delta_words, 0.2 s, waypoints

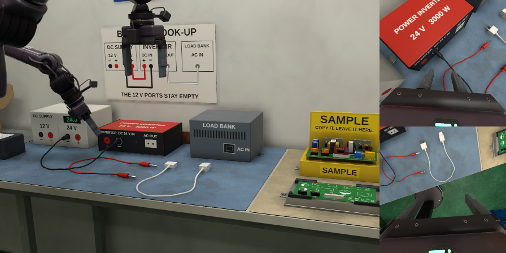R -124 124 1200, 0 100 0, 81 0 -59, 110. L -348 367 1572, 47 87 15, 30 0 -95, 43. Base. Camera 468, -1 23 97, 100 4 0

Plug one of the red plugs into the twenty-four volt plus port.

R right 1 L right 44 down 1 near 31 cw 13
